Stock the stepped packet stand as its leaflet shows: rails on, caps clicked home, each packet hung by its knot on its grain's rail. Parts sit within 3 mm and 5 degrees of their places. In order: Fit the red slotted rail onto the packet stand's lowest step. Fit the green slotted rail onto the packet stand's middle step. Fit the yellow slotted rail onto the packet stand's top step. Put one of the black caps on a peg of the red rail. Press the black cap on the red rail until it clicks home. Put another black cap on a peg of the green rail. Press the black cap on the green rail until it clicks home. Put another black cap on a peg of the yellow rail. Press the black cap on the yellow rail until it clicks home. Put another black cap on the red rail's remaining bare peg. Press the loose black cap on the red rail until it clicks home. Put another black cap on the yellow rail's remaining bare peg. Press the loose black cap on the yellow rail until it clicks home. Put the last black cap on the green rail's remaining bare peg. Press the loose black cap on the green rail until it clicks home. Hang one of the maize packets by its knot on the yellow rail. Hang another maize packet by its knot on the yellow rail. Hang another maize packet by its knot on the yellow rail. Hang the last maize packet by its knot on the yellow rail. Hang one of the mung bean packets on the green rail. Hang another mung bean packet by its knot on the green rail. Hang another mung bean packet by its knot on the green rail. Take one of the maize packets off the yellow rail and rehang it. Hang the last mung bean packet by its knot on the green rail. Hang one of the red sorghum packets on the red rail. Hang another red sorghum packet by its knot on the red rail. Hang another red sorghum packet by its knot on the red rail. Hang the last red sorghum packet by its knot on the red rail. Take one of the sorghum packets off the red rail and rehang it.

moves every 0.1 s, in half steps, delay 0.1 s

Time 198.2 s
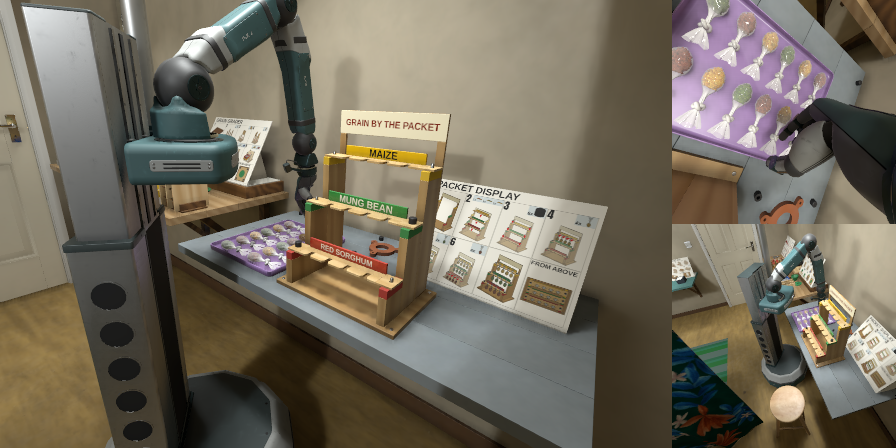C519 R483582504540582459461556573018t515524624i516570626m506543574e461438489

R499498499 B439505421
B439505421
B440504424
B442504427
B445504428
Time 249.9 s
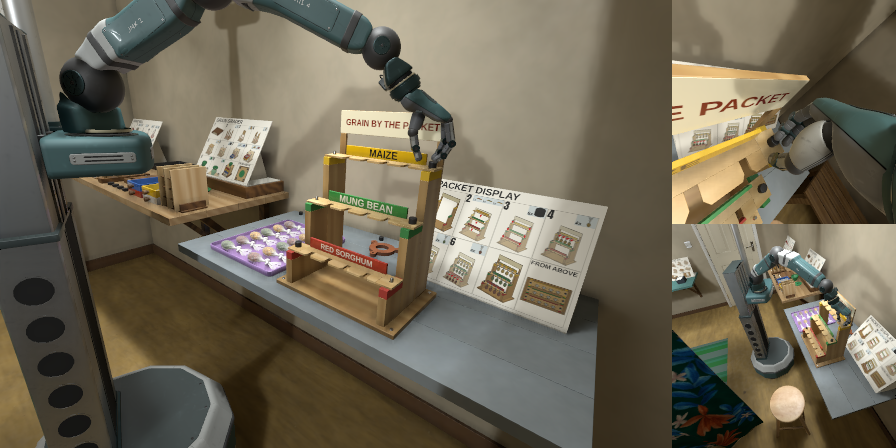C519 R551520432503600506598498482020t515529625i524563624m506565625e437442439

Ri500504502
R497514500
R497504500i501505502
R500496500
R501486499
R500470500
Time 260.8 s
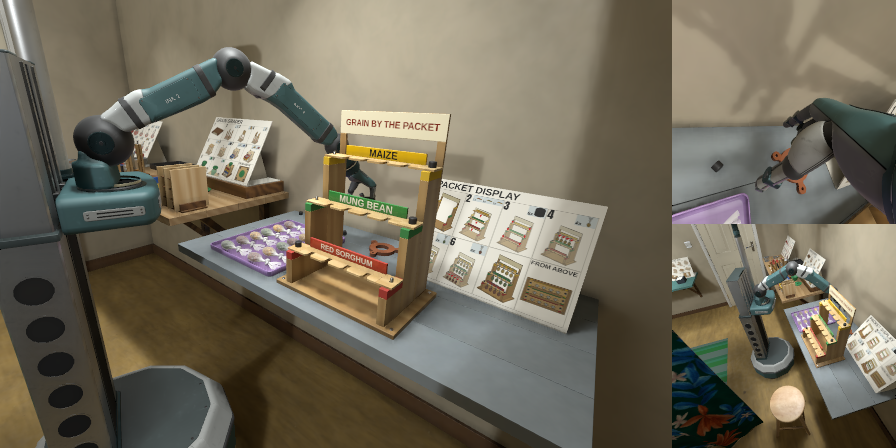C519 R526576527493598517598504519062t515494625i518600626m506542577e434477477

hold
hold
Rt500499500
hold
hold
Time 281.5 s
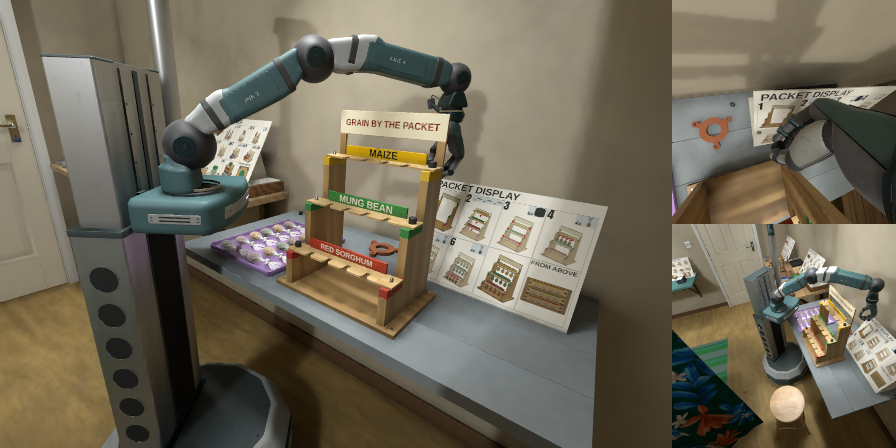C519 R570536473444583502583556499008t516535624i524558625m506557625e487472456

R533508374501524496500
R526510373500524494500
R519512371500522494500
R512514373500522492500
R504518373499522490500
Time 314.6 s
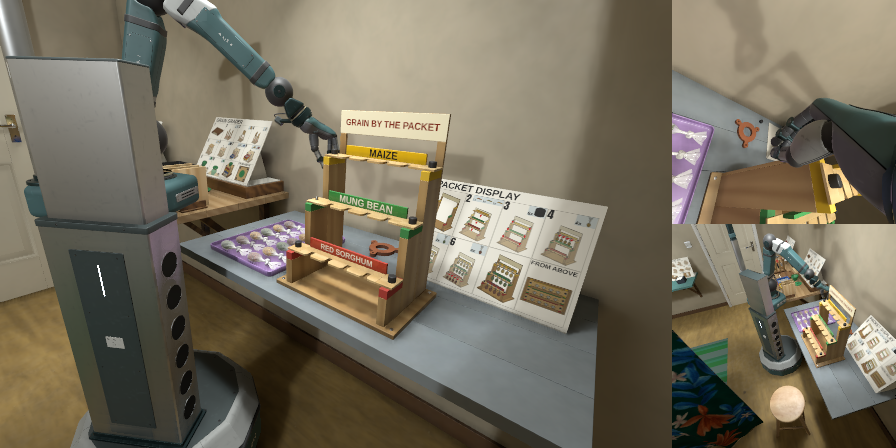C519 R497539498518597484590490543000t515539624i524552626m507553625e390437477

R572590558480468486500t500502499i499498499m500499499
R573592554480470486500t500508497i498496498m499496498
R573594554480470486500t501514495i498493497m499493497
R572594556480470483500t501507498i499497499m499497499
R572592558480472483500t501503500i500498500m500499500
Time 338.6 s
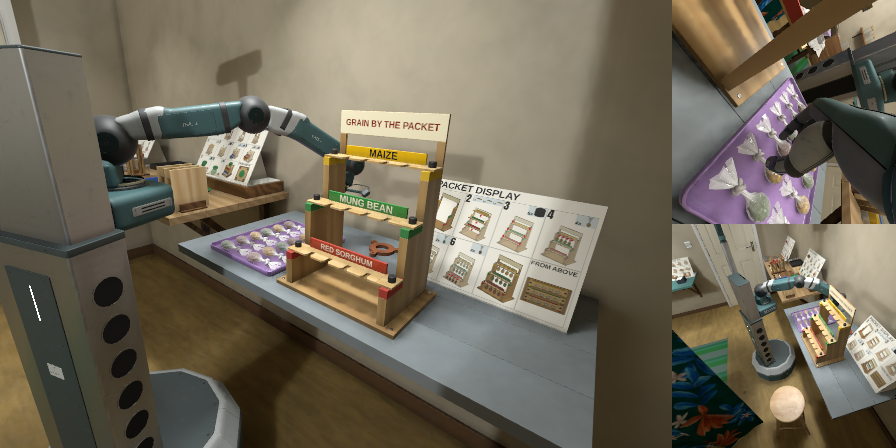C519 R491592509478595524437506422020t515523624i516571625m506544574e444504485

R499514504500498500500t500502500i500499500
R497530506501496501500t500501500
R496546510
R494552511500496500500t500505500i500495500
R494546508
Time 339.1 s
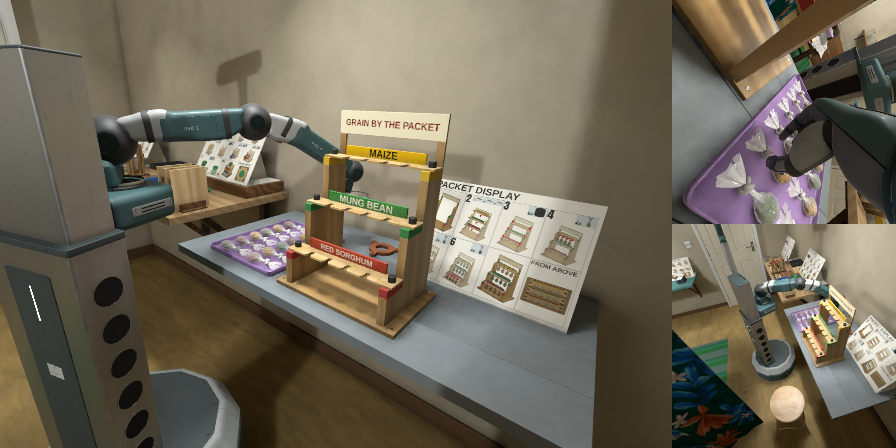C519 R490599511477594524439506421018t515524624i516570625m506543574e444509486

R496532504t500505500
R497516503t500505500i500495500
R499504501i500495500
R500500500t500504500i500495500
Rt500502499i500497499
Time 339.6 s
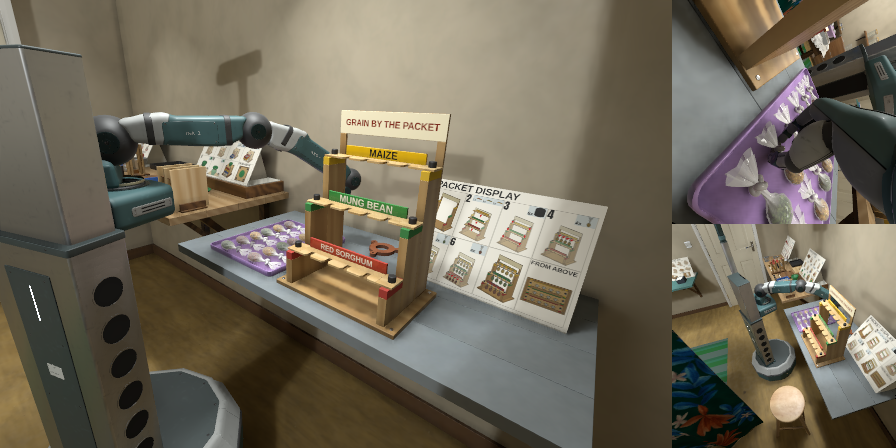C519 R489605512477594524440506420009t515530625i516564626m506543574e444514487

Rt500507498i500494498m500500498
Rt501509497i501492497m500500497
R500496500m500500497
R501480499t501510497i502491497m500500497
R503456497501498499500m500500497
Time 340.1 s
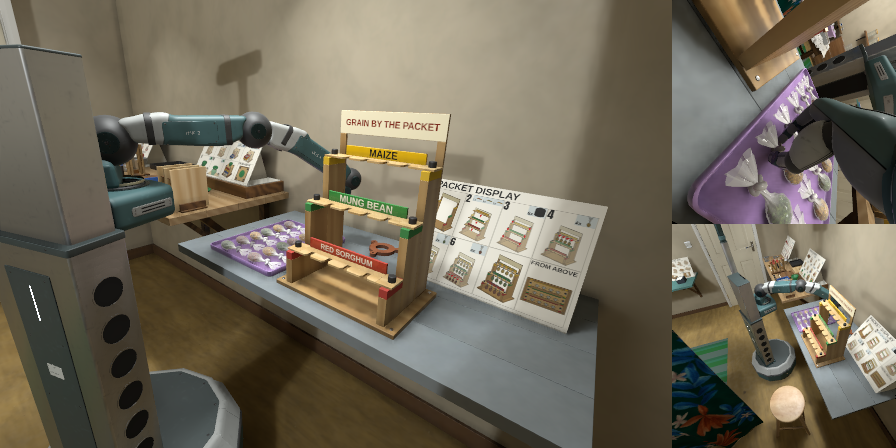C519 R489604512477594524440506420008t516531624i515563625m506544571e444514487

R504430501510492493500i501491498m500500497
R506412509520486483500m500500497
R500404514528478475500
R496402516534470466500t500509498m500500497
R494404517536468462500
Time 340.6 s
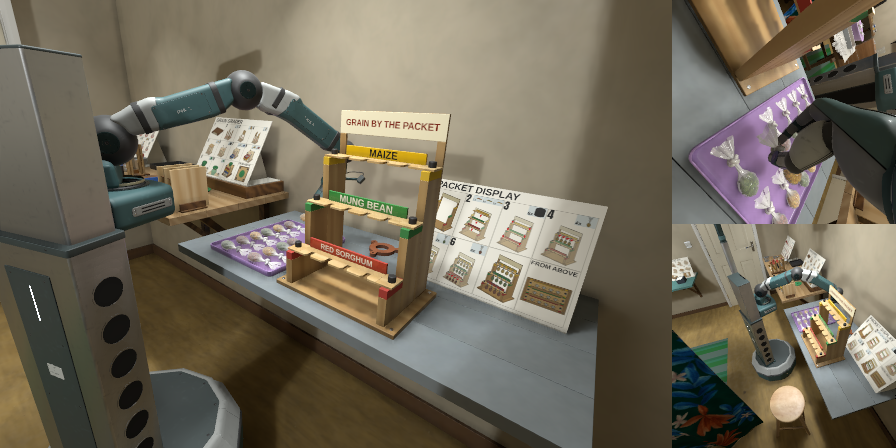C519 R490583514487592538453528416008t516531624i515563626m506544567e439489484

R494408517533468459500
R494410517530468456500m500500497
R493410516527468456500
R490416515523468458500
R491424514520472461500
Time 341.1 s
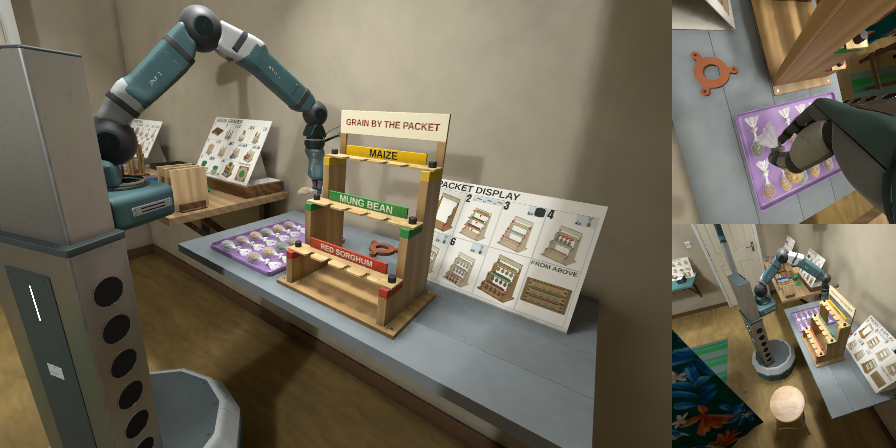C519 R489558520507578562499562422008t515531624i515563626m506544563e418456474

R493442510514480469500
R494462506510488479500
R499482504506494489500
R500494503
hold
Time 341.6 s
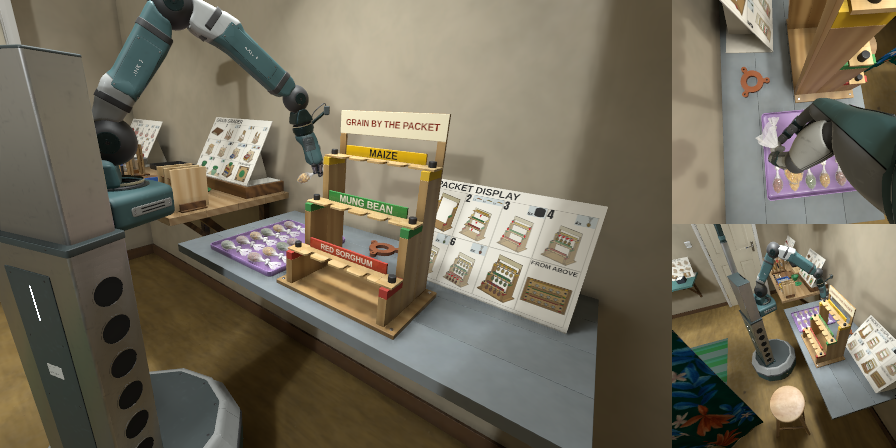C519 R488546522514569571524567430008t515531624i515563626m506544563e405446468

hold
R500500500500500500500
B494500501
B483500503
B470500505
B460500507
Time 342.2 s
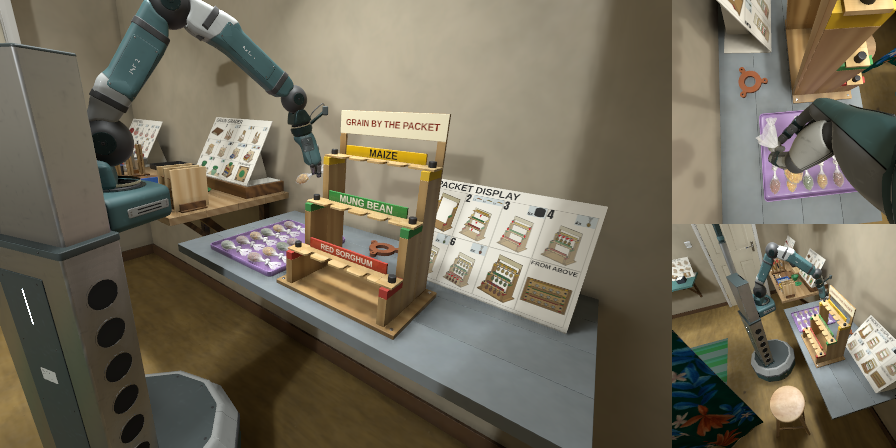C519 R486546519513570571524567430008t515531624i515563626m506544563e404446465

B451500509
B443499511
B438499512
B436499511
B436499511
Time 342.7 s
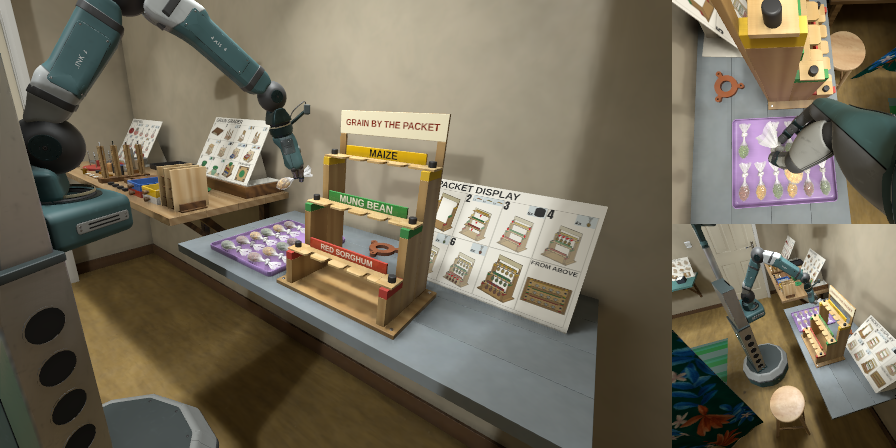C519 R473546495510569571527567431008t515531624i515563626m506544563e393446440

B438499511
B443499509
B450500508
B459500506
B469500506
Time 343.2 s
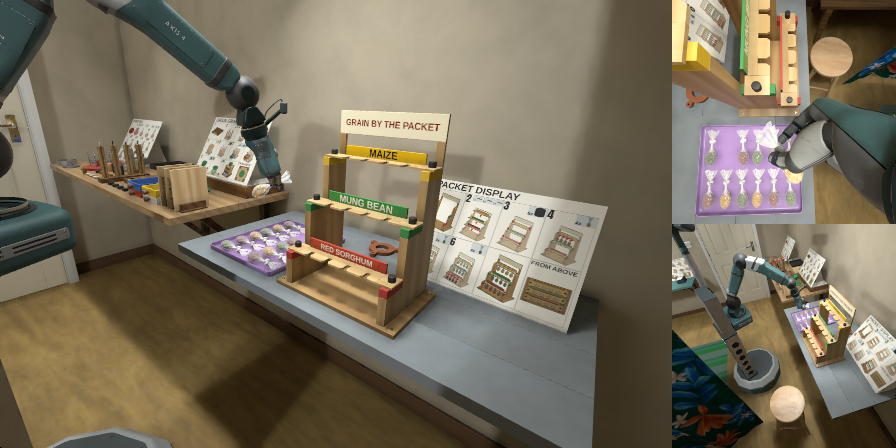C519 R461546469508569572529567432008t515531624i515563626m506544563e383446410

B481500504
hold
hold
hold
hold
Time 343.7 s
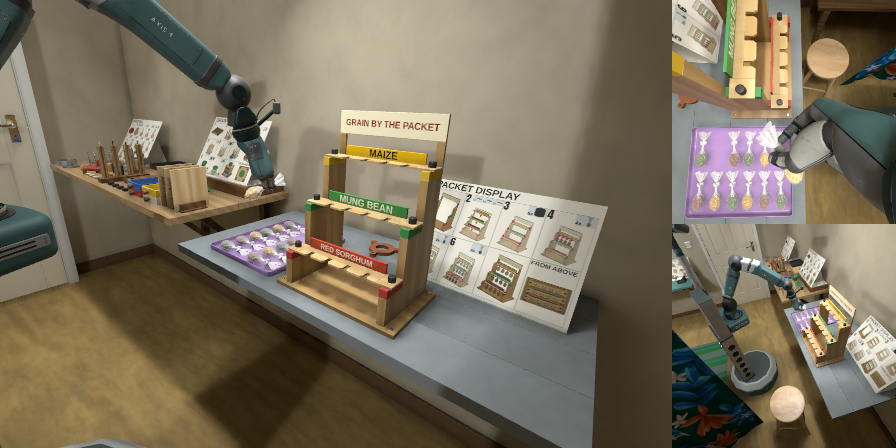C519 R459546464507569572530567432008t515531624i515563626m506544563e380446402

hold
hold
R514494494503498494500
R531486483504496487500
R551476475507494479500
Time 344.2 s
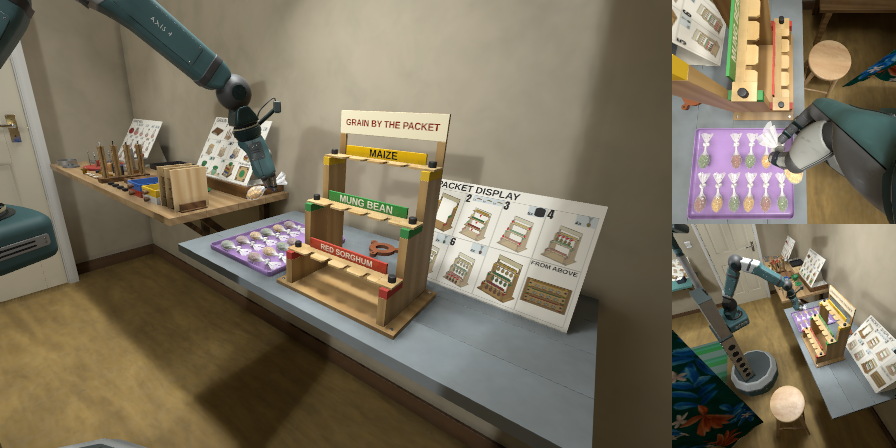C519 R461545463509568573532567433008t515531624i515563626m506544563e380446402

R567466468507492470500
R579460461507490465500
R588456458506490458500
R592456460504492456500
R592456460503494455500
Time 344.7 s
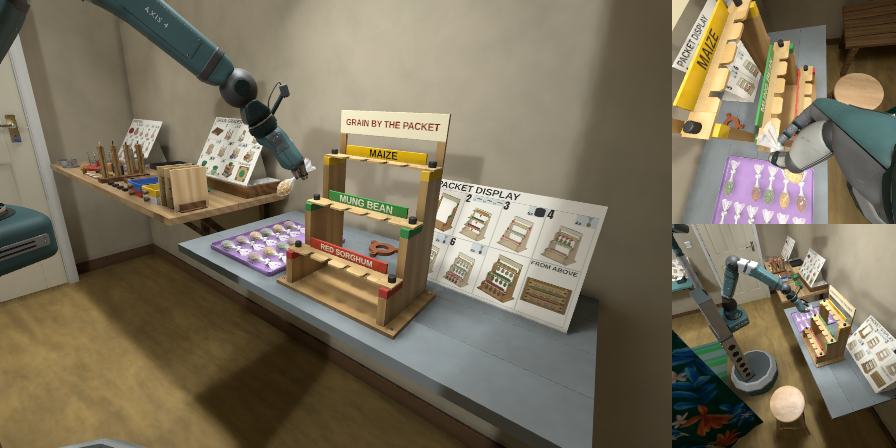C519 R482535454522559577558556440008t515531624i515563626m506544563e382445397

R594458458502496453500
R594460458500496452500
R594464461499498450500
R594470464496498450500
R589482471496500453500t502509497m500501500
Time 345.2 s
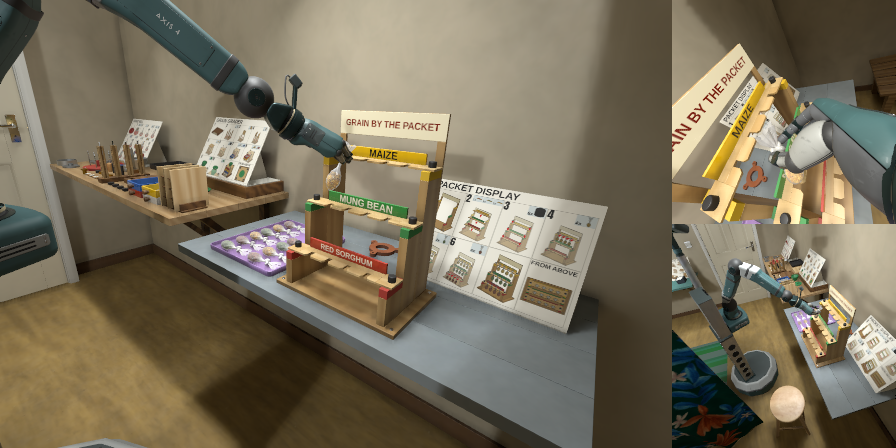C519 R507524444542546578578525443008t515531624i515563626m506544563e389448394

R581496476497502458500
R562506483497502466500
R541510488499502476500
R520506492501502487500
hold
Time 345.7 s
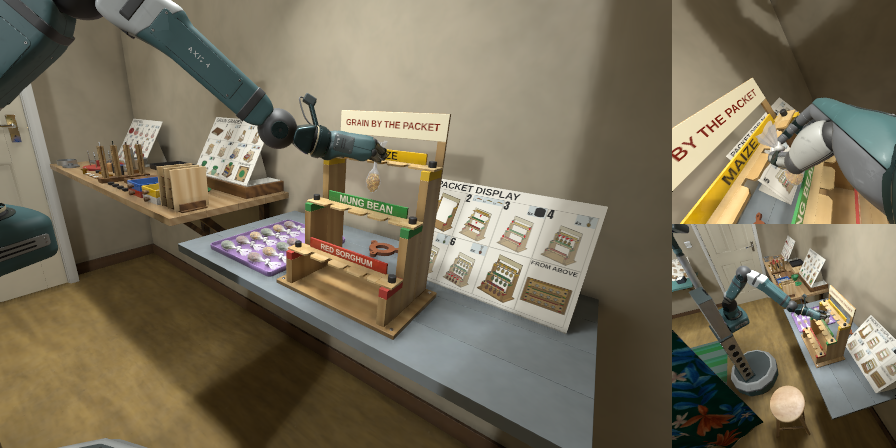C519 R524523440554534577582499443008t516531624i515563626m506545563e402457395

R501500499
hold
R501500501501500499500
R506502509504500496500
R513504516509500494500
R518504521509500494500
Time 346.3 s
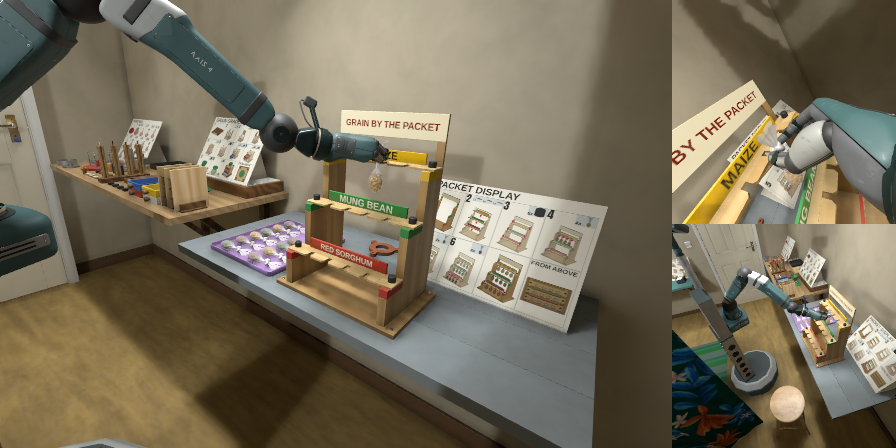C519 R525523440555531577582498442008t516531624i515563626m506545563e403459395

R521502524507498496500
R520500523
R517500520t500507499i501493498
R511502514500498500500t500502500i500498500
R506506509t500499500i500501500
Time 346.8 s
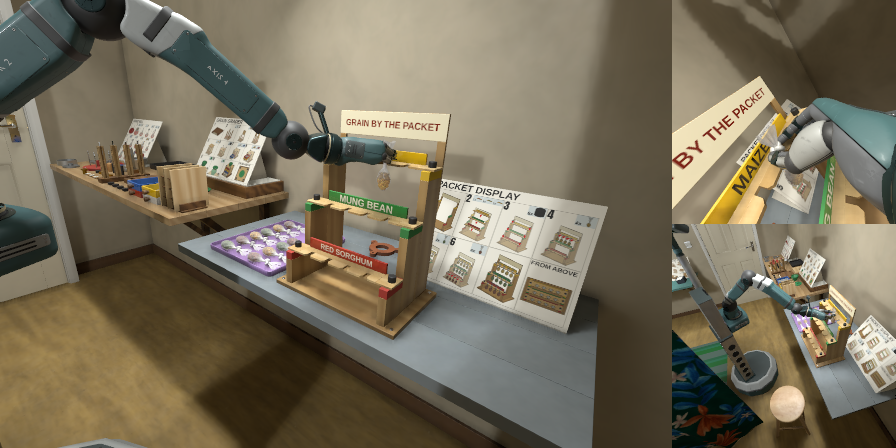C519 R530523446555526580583499444008t516531624i515563626m506545563e408464398

R501504504t500497500i500503500
Rt500495500i500505500
R500500500t500492500i500508500m500498503
Rt500495500i500505500m500499507
Rm500498508
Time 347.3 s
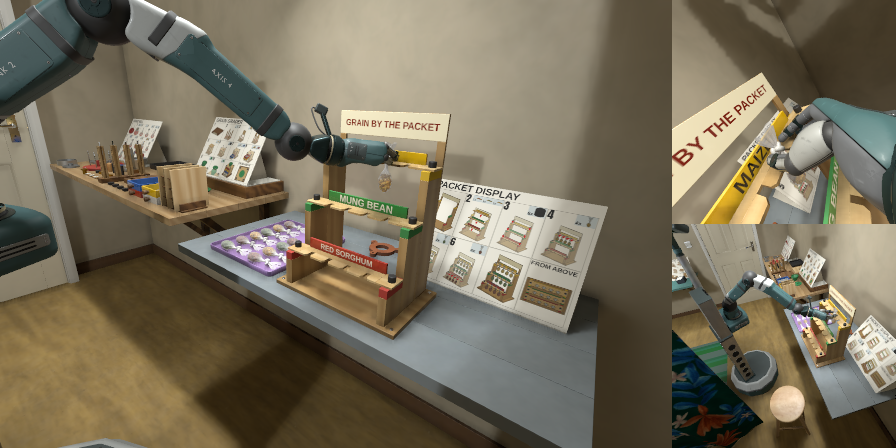C519 R531524448554526580583499444016t515525624i515568626m506544563e408465399

Rm500500506
Rm500500505
R496496493m500500502
R485492479500502500500m500500502
R469490469501504507500m500501501
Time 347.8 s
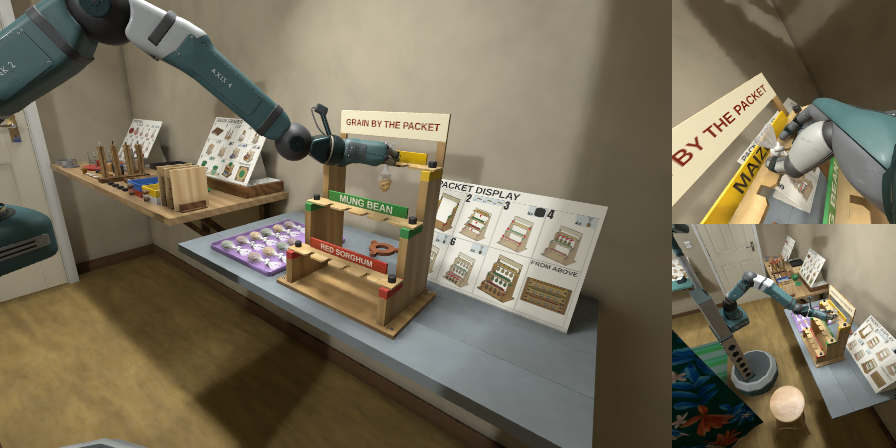C519 R531524447555526580583499444020t515522624i515571626m506543573e408465398

R452488466507506521500
R439492473514508537500m500501501
R428500490518510552500
R424506505519512562500
R421508514519516565500
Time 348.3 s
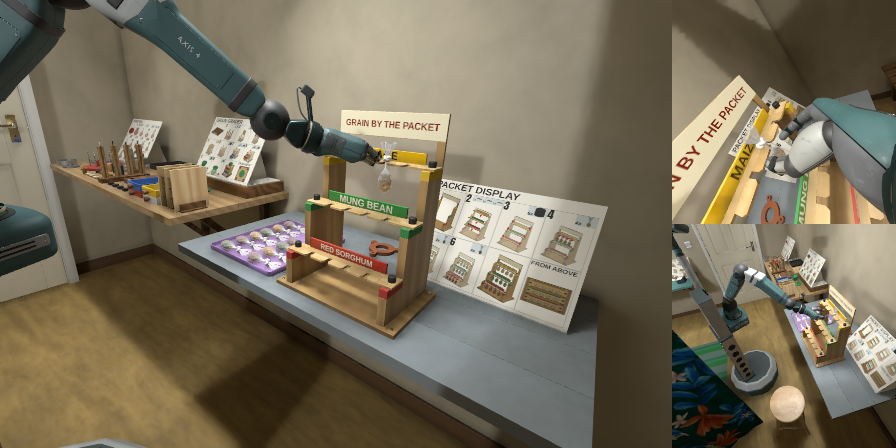C519 R517523440552532579576525440020t515522624i515571626m507544574e396453394

R419508518518520564500
R418506519515524564500
R416508521512528564500
R418510519508530562500
R421512517501530558500
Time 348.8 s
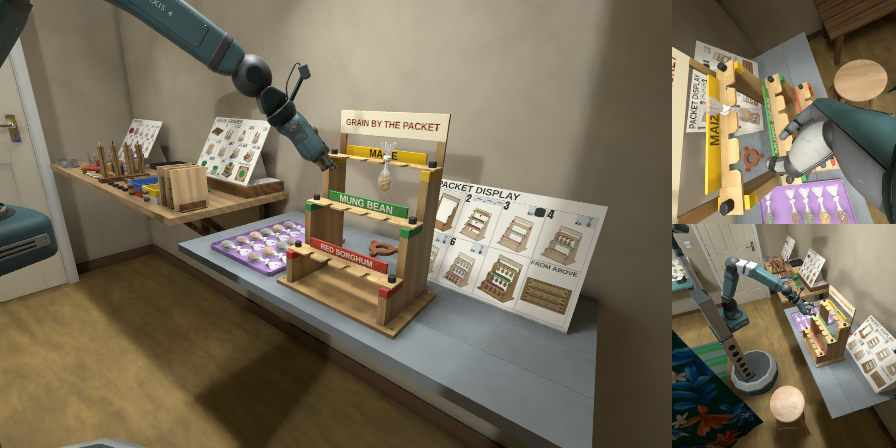C519 R495525444546546576534570437020t515522624i515571626m507544574e384445394

R428516515495528552500
R441516511494524542500
R458514508494516531500
R475508506494510520500
hold
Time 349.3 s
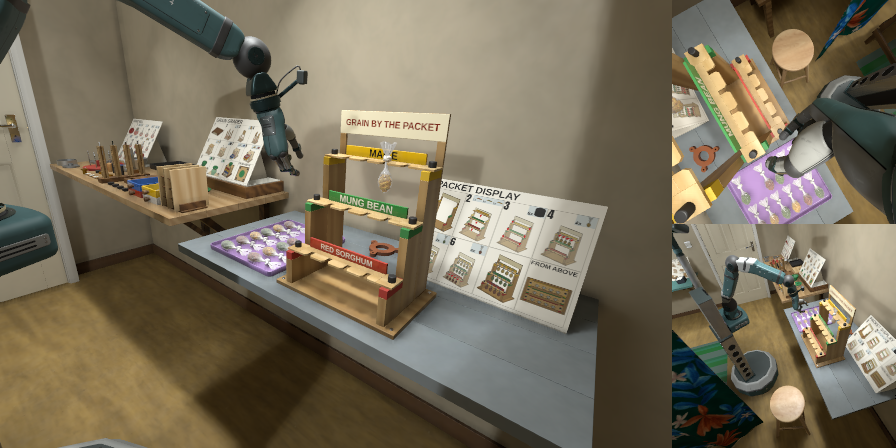C519 R477530446539565565487574434020t515522624i515571626m507544574e382445396

R497502503
hold
hold
B503500500
B512500502
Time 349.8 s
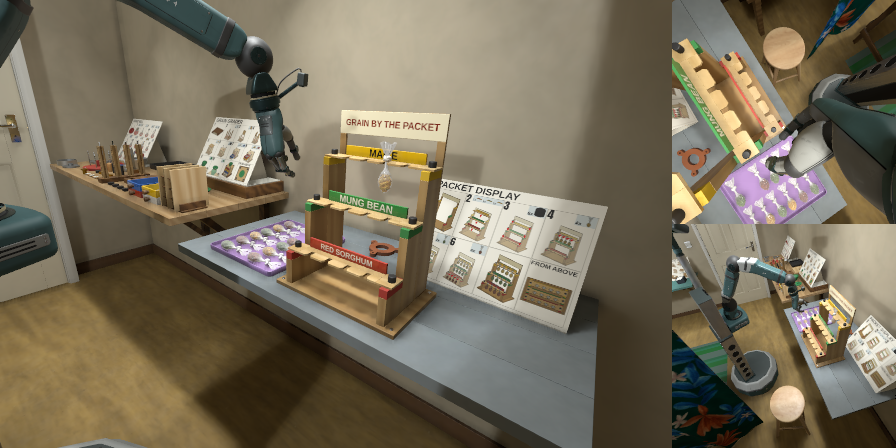C519 R476530447538568563483572433020t515522624i515571626m507544574e383445397

B524500503
B537500504
B548500506
B555500507
B560500508
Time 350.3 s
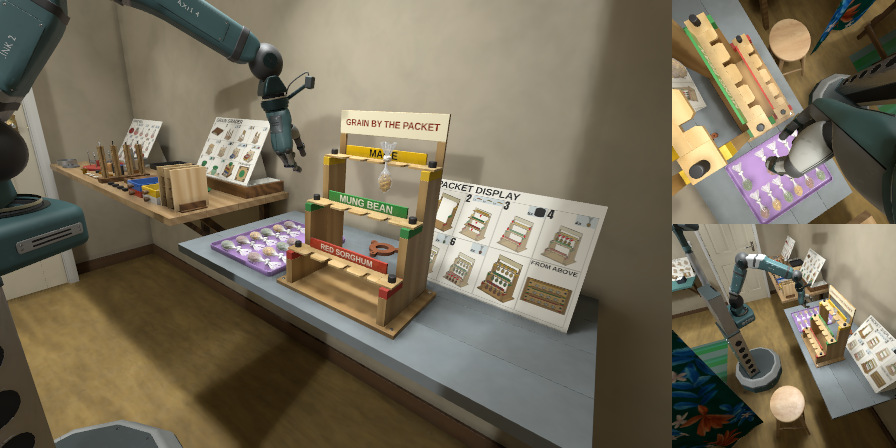C519 R479530467537568564484572433020t515522624i515571626m507544574e386445413

B563500509
B562501509
B558501509
B552500506
B544500504
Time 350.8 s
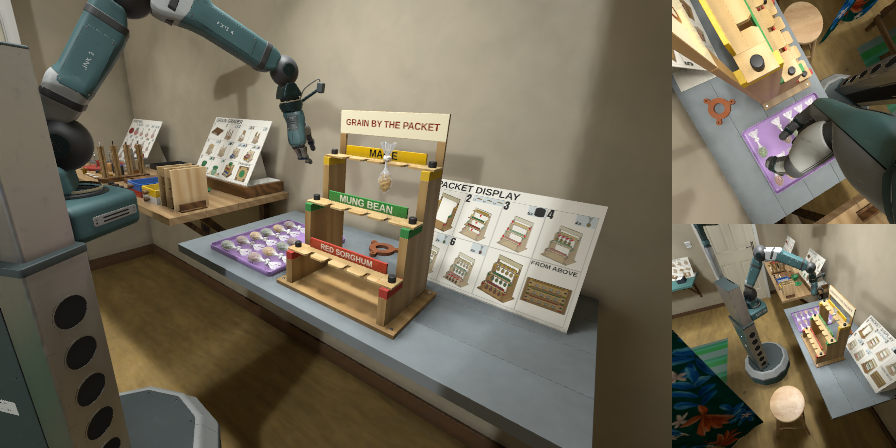C519 R483530504535568565486572432020t515522624i515571626m507544574e392446446

B533500505
B520500504
hold
hold
hold
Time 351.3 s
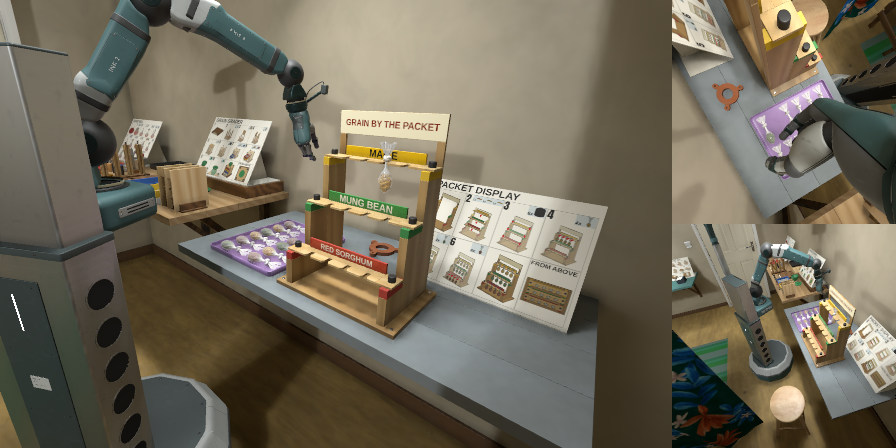C519 R485530517534568565487572432020t515522624i515571626m507544574e395446462

hold
hold
hold
R499502499
R492516500496502507500
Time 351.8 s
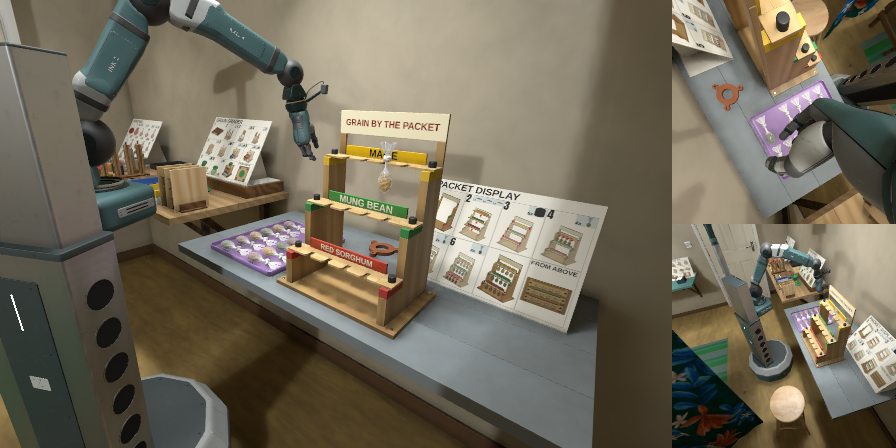C519 R485530517534568565487572432020t515522624i515571626m507544574e395445461

R480532500491506517500
R466554500487512527500
R453574498480514534500
R445588498474516539500
R441594500470518541500
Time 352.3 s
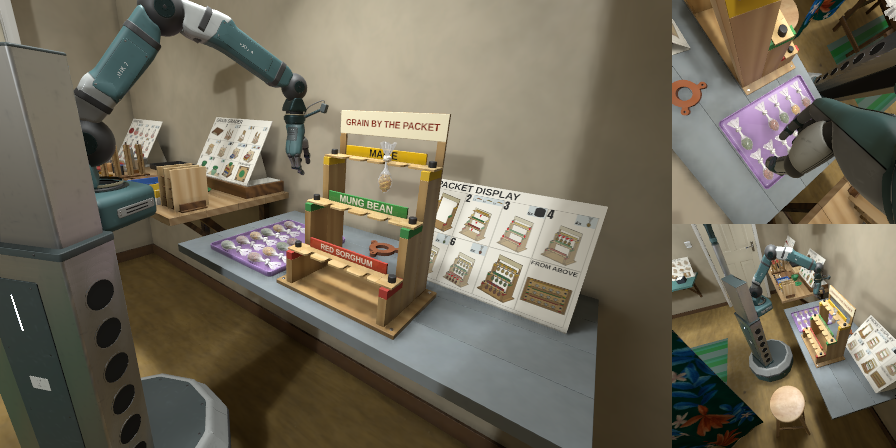C519 R475545516523581553465558426020t515522624i515571626m507544574e400450466

R441596500466518539500
R439598498464518538500
R441600497462516535500
R442602495462514532500
R446598494462512527500
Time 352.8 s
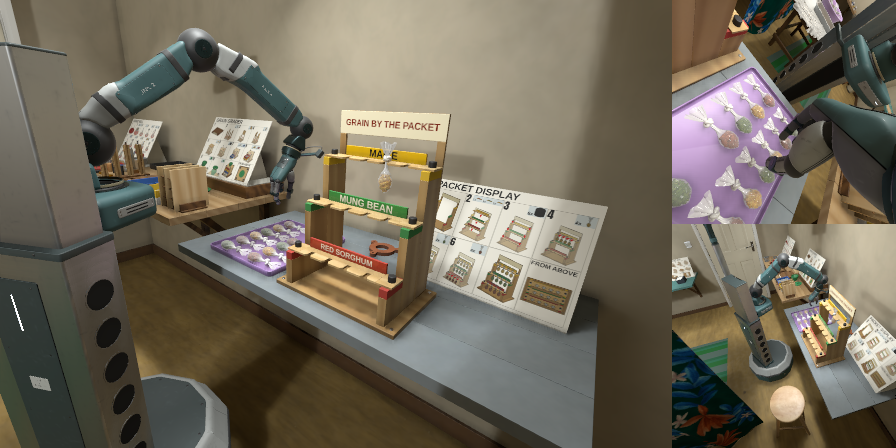C519 R458572514497598521439515422020t515522624i515571626m507544574e413467481

R451588493466510522500
R462568493474506517500
R475546494483504511500
R489524497491502506500
hold
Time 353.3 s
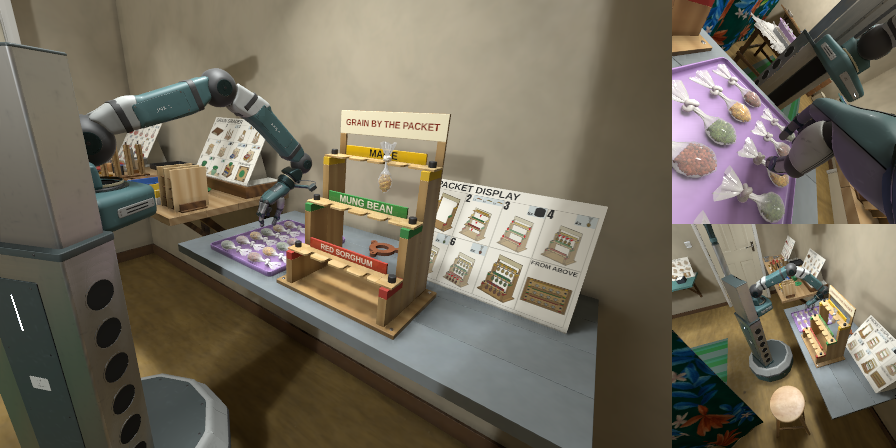C519 R447591512481598496434484427020t515522624i515571626m507544574e419487492

R500498500500500500500
hold
hold
R501500499
hold
R501500499
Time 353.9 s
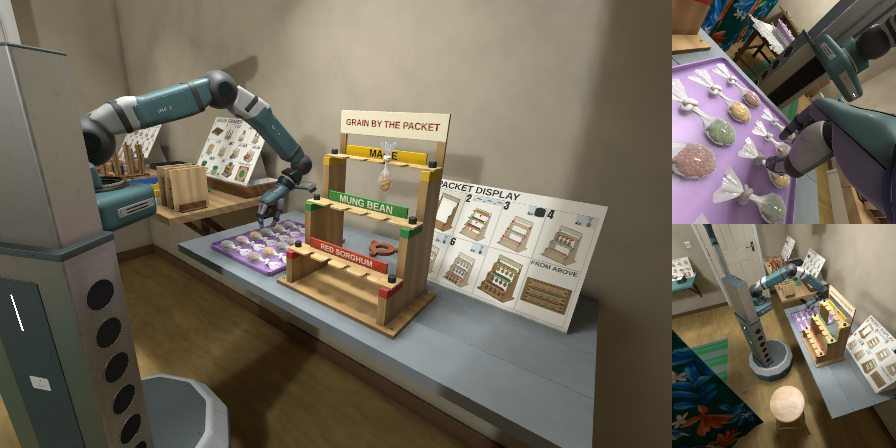C519 R447591512481598496434484427020t515522624i515571626m507544574e420489492

hold
hold
R499516501t500501500i500498500
R496532501500498500500i500499500
R496546501501498501500
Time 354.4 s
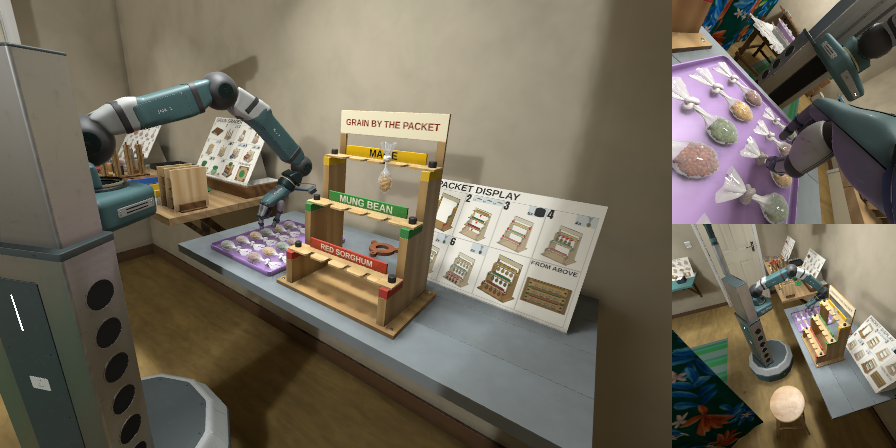C519 R446594512481598496434484427019t515523624i515570626m507544574e420490493

R494552500501498501500t500505500i500494500
R493546499
R494532500i500493500
R497516500501500499500t499504500i500493500
R499506501t499504500i500493500
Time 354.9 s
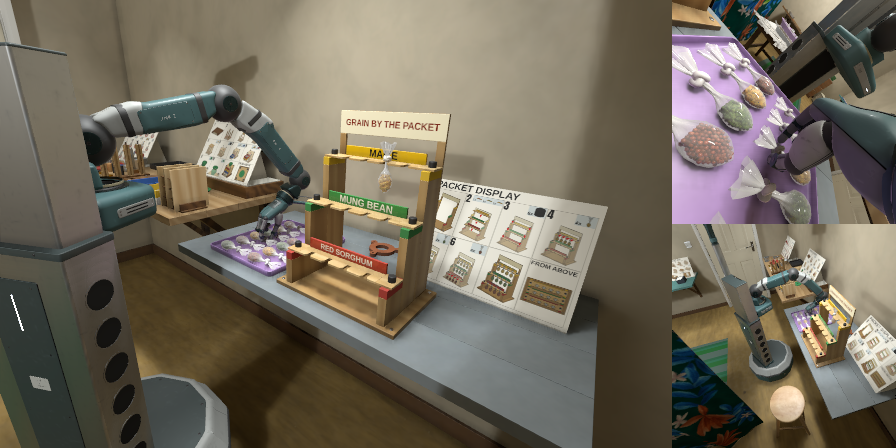C519 R445605512480598496435484426011t516528624i516564626m507544574e422497495

R500500500t500499500i500497499
R500500500t501503499i501494498m500500499
Rt501508498i501491497m500500497
Rt501511497
R500496500t501511497i501491497m500500497
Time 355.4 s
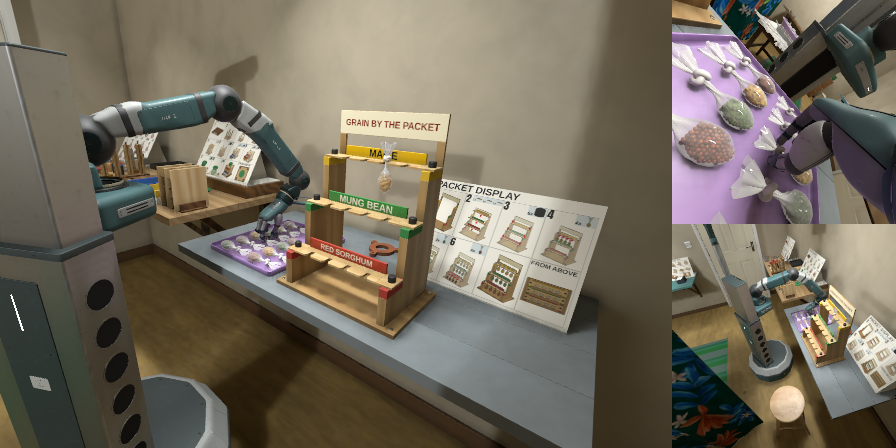C519 R445605512480598497435484425010t515528624i515560626m507544572e422497495

R501480501m500500497
R504460499503500500500t501510498m500500497
R514438486514498494500m500500497
R526424472527496490500
R534422455538494482500m500500497
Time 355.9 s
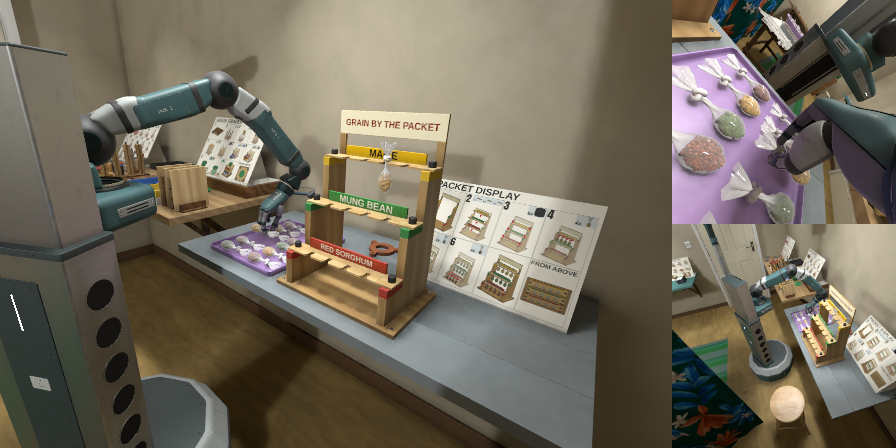C519 R448595511483599504436492424009t515528624i515560625m507544568e420489492

R539428442545490475500
R537428435545486469500
R537428435541484465500m500500497
R536430437537482461500
R536432439531482458500
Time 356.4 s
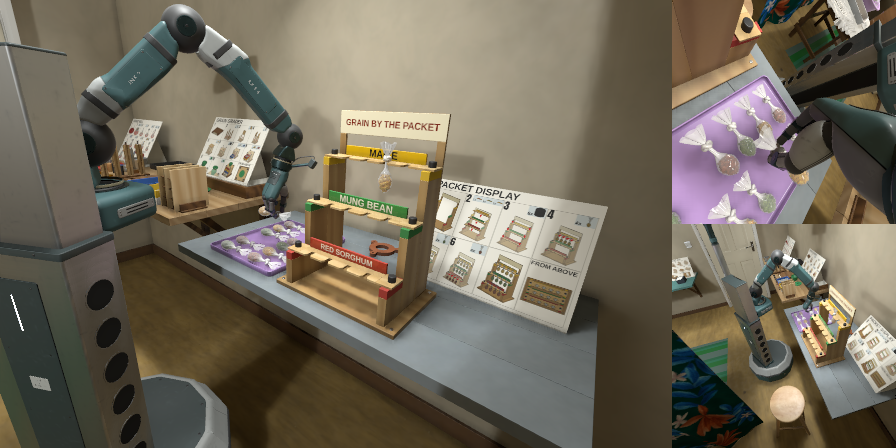C519 R459575495507590542450540423009t515529624i516560625m507544565e410458469

R539432439526480455500
R540430441520478452500
R541430439513480451500
R543432438509480449500
R541432437503482446500
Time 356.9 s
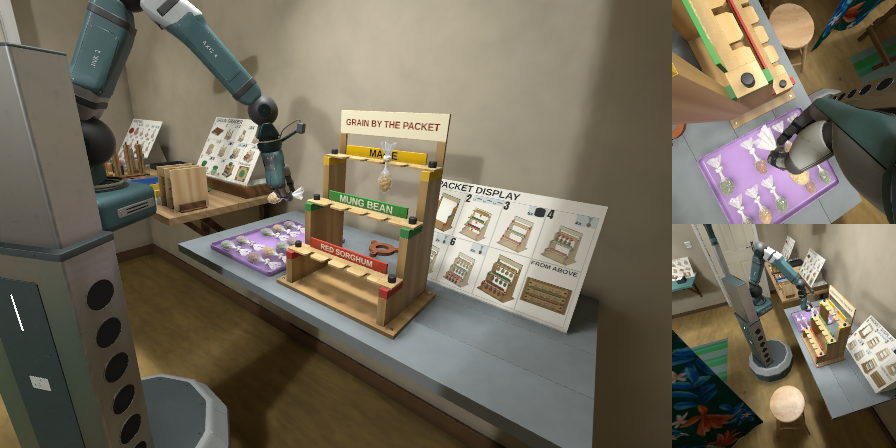C519 R471555479533571562491568428009t515529624i516560625m507544563e390442451

R541432437499484445500
R541432439493486445500
R543434441489488443500
R544436445486490441500
R546440452483490441500
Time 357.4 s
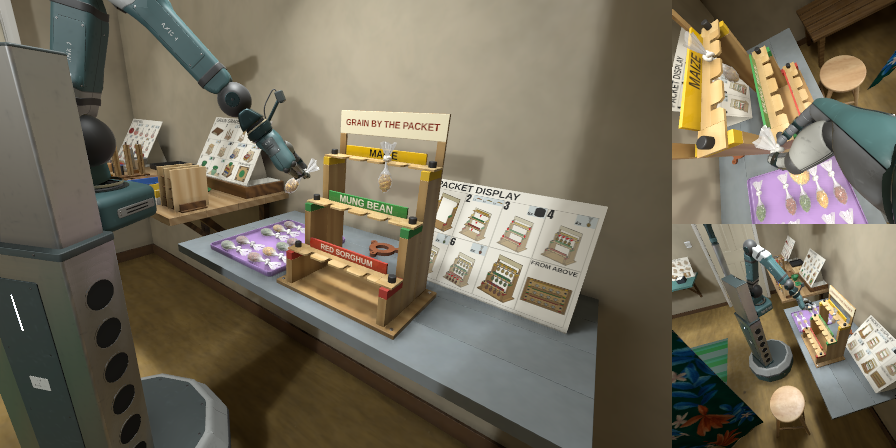C519 R482535464555551566536557426009t515529624i516560625m507544563e375437443

R554448464482492439500
R561460473482494439500
R564474488483494441500
R558488499486496446500
R541498504490496459500
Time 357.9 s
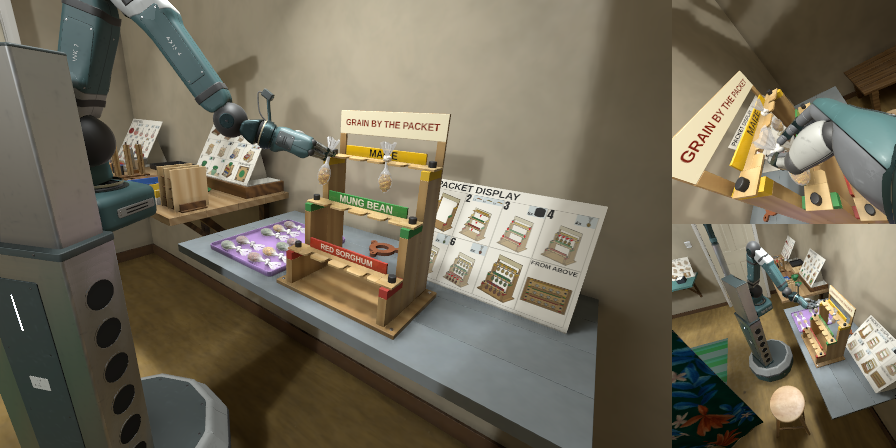C519 R498523457572527564563515423009t515529624i516560625m507544563e383439442

R525504506493498473500
R513504504497498486500
R504504501
R500502500501500499500
R500502500
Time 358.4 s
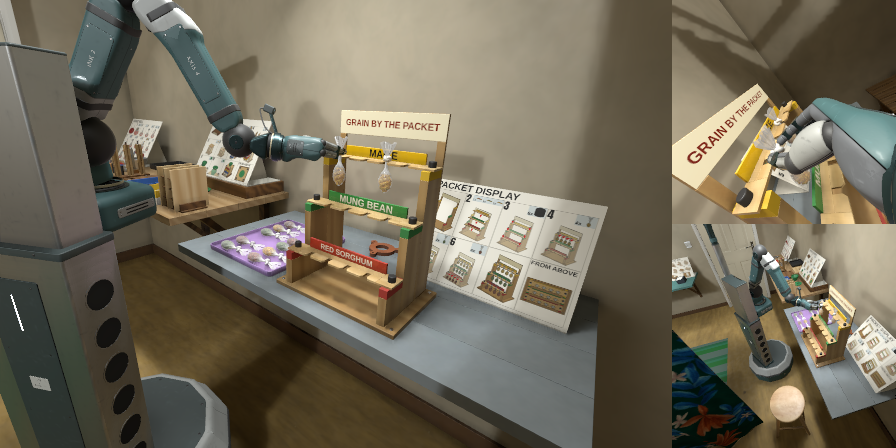C519 R503523457575517564565500424009t515529624i516560625m507544563e396443443

hold
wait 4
R499500501
hold
hold
hold
